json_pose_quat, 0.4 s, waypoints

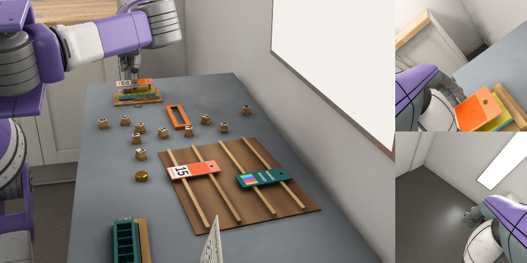R 355 -9 281, 0 0 -100, 100 0 0, 96, tips 15 -12 123, 21 106 124, 4 106 125, -13 107 122. L -461 420 59, -2 -2 -100, 100 0 -2, 46, tips 15 -15 124, 24 -76 125, 7 -76 126, -10 -42 58. Base. Camera 904 380 532, -89 15 -43, 18 98 -3
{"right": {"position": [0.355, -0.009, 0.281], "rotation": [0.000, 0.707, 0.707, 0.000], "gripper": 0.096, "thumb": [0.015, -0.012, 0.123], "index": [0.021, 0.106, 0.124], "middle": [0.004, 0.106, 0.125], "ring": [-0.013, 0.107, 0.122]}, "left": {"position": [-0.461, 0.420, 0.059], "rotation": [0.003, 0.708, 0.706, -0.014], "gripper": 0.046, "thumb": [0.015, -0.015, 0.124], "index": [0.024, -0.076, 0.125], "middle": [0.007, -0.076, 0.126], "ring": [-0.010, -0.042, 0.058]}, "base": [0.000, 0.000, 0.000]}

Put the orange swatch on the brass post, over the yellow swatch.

{"left": {"position": [-0.460, 0.424, 0.052], "rotation": [0.003, 0.707, 0.707, -0.019], "gripper": 0.032, "thumb": [0.016, -0.022, 0.124], "index": [0.023, -0.073, 0.125], "middle": [0.007, -0.073, 0.125], "ring": [-0.010, -0.041, 0.058]}}
